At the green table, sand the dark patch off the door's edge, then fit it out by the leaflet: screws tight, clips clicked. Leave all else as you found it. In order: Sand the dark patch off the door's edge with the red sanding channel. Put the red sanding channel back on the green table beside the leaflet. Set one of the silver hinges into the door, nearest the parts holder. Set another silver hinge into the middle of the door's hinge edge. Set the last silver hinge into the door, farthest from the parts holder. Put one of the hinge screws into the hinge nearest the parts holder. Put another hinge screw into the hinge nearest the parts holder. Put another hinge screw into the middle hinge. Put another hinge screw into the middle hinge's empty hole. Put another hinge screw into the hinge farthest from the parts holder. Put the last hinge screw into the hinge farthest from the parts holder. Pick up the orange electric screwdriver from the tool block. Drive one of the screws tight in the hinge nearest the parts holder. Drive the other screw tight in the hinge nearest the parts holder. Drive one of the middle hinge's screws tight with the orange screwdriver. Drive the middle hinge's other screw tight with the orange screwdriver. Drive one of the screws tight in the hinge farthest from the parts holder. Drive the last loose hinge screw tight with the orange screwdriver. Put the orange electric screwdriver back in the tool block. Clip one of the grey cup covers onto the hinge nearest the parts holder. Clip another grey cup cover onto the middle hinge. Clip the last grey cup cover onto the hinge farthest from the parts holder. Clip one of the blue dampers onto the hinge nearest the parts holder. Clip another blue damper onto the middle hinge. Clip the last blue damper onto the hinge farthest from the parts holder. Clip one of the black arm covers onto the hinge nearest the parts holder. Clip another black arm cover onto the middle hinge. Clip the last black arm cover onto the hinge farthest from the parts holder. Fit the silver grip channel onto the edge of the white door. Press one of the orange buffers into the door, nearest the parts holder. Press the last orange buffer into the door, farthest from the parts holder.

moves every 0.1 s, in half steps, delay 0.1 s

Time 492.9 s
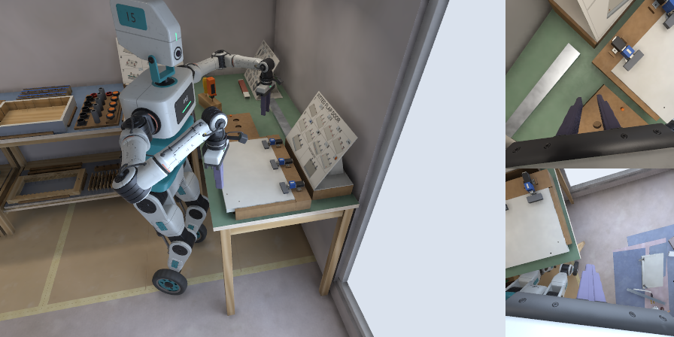C540 R475693452500600500481500402000e418658416 L521726637500600500453500412036e458668678

L523514546500522500540
L528518557500530500540
L533520565500534500535
L535522567500534500500
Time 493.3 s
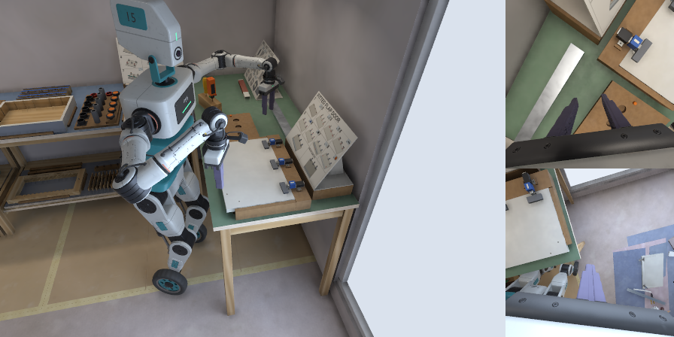C540 R475693452500600500481500402000e418658416 L526729648500600500437500422078e458669678

L535526569502536500500
L535528569502536500500
L535530567500536498500
L535532569500538498500
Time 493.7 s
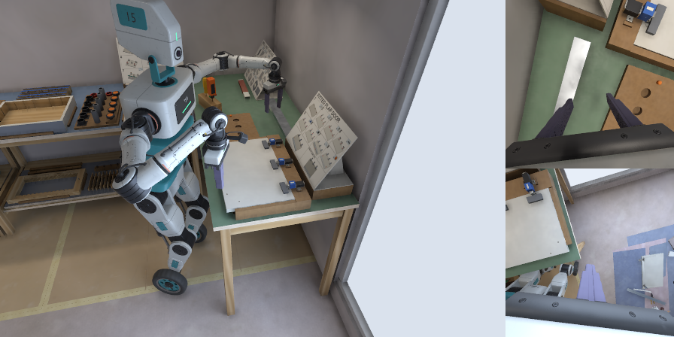C540 R475693452500600500481500402000e418658416 L534735663499600499418499442081e461671676

L537534568502538500500
L535536567502536500500
L533536561502532498500
L528534551502528498500
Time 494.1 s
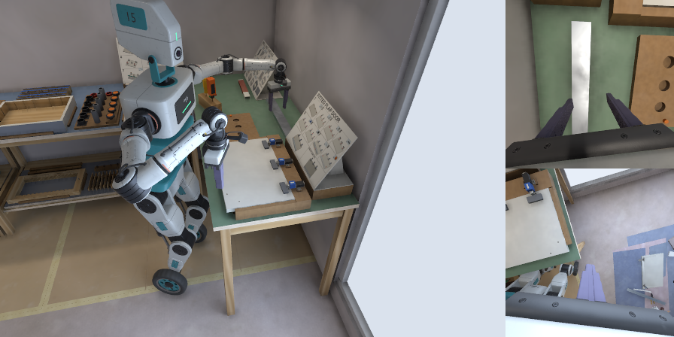C540 R475693452500600500481500402000e418658416 L542743678499600499406499467081e469674670

L520532532502518498500
L510528515502508498500
L505518506
hold
